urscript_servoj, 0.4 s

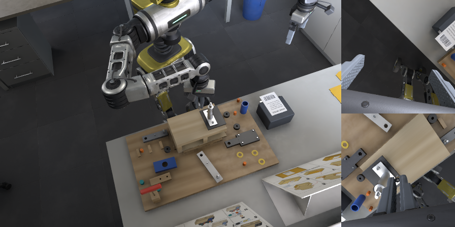R joints 99 41 -93 117 -88 93 122, 393 -147 240, 8 -8 -99, -74 -68 0, 8. L joints 134 63 -127 97 108 -90 38, 431 364 309, 1 0 -100, 17 -99 0, 110. Torso joints 440. Base. Camera 833 -533 1109, -47 27 -84, 62 78 -10
servoj([1.7236, 0.7206, -1.6288, 2.0348, -1.5434, 1.6177, 2.1361]) # right
rq_move(237) # right
servoj([2.3348, 1.1027, -2.2234, 1.6937, 1.8891, -1.5776, 0.6548]) # left
rq_move(0) # left
set_torso([0.440])
set_base([0.000, 0.000, 0.0000])

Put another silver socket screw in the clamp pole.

servoj([1.7014, 0.5493, -1.6206, 2.0134, -1.5508, 1.6067, 2.1687]) # right
rq_move(242) # right
servoj([2.3354, 1.1017, -2.2226, 1.6925, 1.8903, -1.5781, 0.6544]) # left
set_base([0.000, 0.000, 0.0001])
